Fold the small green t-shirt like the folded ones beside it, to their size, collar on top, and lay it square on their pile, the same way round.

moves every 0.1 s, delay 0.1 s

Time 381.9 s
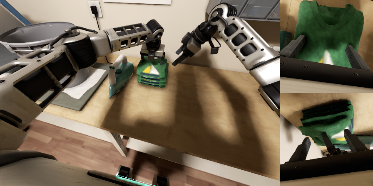C549 R549569373462587532463517409082e591545291 L523585390510590543596502474100e459535324 E512549

L501508500
L501507500
L500505501
L500503500
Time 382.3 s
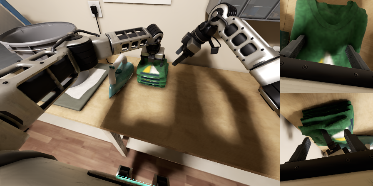C549 R549569373462587532463517409082e591545291 L523588390510590543596502474100e459536324 E512549

hold
L500501500
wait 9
L501502500
L502504500499500499500
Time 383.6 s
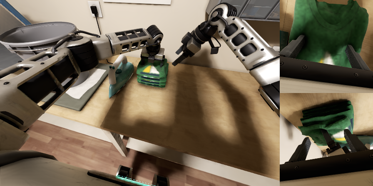C549 R549569373462587532463517409082e592545291 L523588390510590543596502474100e459537324 E512549

hold
L503502499
L504502499
L505502499
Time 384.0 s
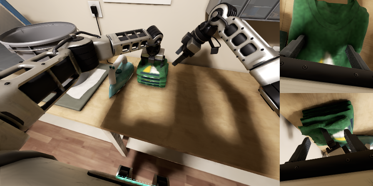C549 R549569373462587532463517409082e592545291 L524589390510590542596501474100e460537324 E512549

L505501498
L505501498
L505501498
L505501498
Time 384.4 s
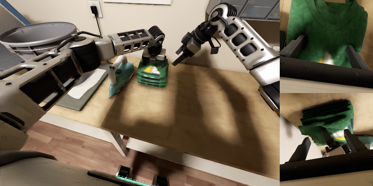C549 R549569373462587532463517409082e592545291 L525589389510590542596501474100e462537323 E512549

L505501499
L504501499
L503501499
hold
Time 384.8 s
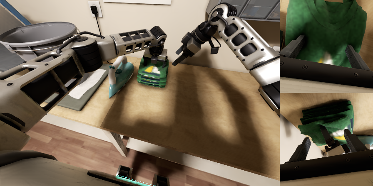C549 R549569373462587532463517409082e592545291 L527589389510590542596501474100e463537323 E512549

hold
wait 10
L501498500
L501495500
L500490500
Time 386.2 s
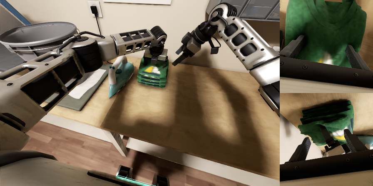C549 R549569373462587532463517409082e592545291 L527588389510590542596501474100e463536323 E512549

L499486499499500500500
L498481499
L497479498498500500500
L496479497497500501500
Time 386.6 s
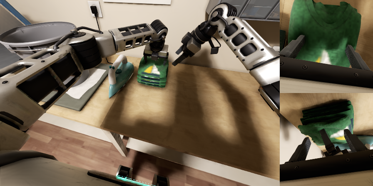C549 R549569373462587532463517409082e591545291 L527583388510590541596501474100e462534323 E512549

L495479497496500501500
L494479496495500501500
L493478495494500501500
L492479494494500501500
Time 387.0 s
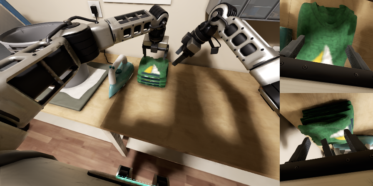C549 R549569373462587532463517409082e591545291 L524574387509593536596501473100e462529323 E512549

L491479493493500502500
L489479493492500502500
L489480492491500502500
L489482493492500502500
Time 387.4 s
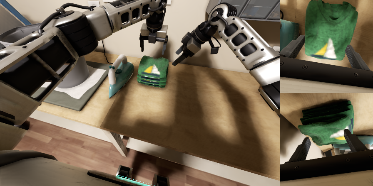C549 R549569373462587532463517409082e591545291 L520563384507597524596500473100e463522323 E512549

L491484493493500502500
L493488495494500501500
L495493496496500501500
L497496498
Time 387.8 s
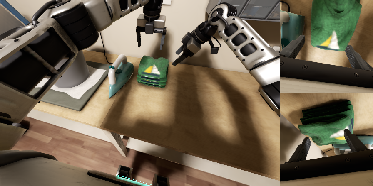C549 R549569373462587532463517409082e591545291 L516557381505599515596500473100e465519322 E512549

hold
hold
hold
hold
R502499496500501500500 L498500497
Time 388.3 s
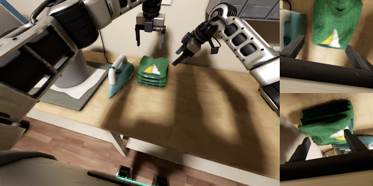C549 R549569373462587532463517409082e591545291 L516556381504599514596500473100e465518322 E512549

R504498492500502500500 L495499494
R507496487499503500500 L491497489
R508494483498505500500 L489496485
R510493479498506500500 L487496482
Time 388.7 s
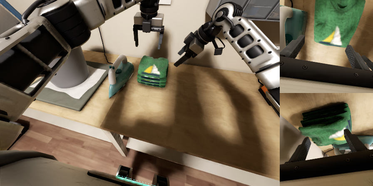C549 R552567368463587532459516410082e595546289 L513555377504599514596500473100e459519323 E512549

R511492477498506500500 L486496480
R512492477498506500500e515506487 L485496480500499500500
R511492477498506500500e514505487 L484495480
R511493477498506500500 L485495480500500500500
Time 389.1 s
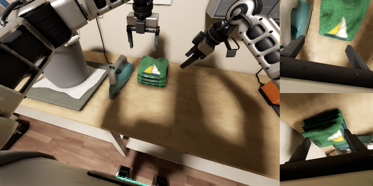C549 R556564359466588534451514414082e602548283 L506554369504599515597500474100e447519324 E512549

R512493477498506500500 L485495480
R512492478498506500500 L485496480500500500500
R511492477498506500500 L485495480
R511492477498506500500 L486495480500500499500e478493494
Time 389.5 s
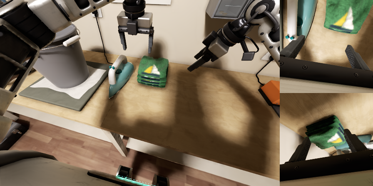C549 R562560347470589535442512420082e610549275 L499551359504599516597500474100e434520322 E512549

R511493477498506500500 L486495481
R510493479498505500500 L486496482500500500500
R509494482498505500500 L488496484
R507496486498504500500 L491497488
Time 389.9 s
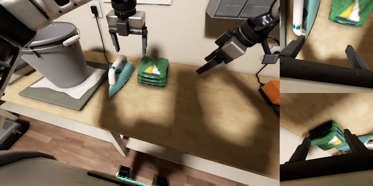C549 R566557339473590535436510424082e614548271 L493549352505599516597500474100e427518320 E512549

R505497490 L494498491e492494496
L497499496
R501500499500501500500
L500500500500500500500
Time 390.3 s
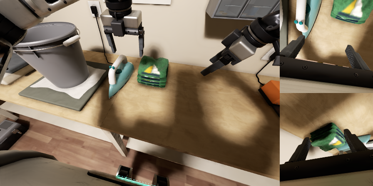C549 R568556335474590534434509426082e616547268 L491549349505599516597500474100e423516319 E512549

L500500500
hold
hold
hold
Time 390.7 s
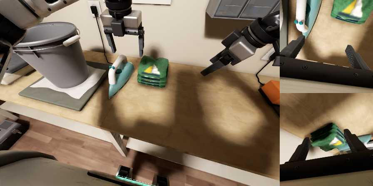C549 R568556335474590535433509426082e617547268 L491549349505599516597500474100e423516319 E512549

hold
hold
hold
hold
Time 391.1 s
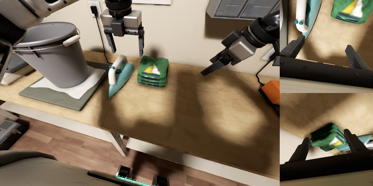C549 R568556335474590535433509426082e617547268 L491549349505599516597500474100e423516319 E512549

hold
hold
hold
hold
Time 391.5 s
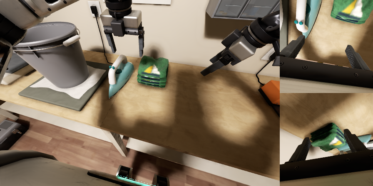C549 R568556335474590535433509426082e617547268 L491549349505599516597500474100e423516319 E512549

done
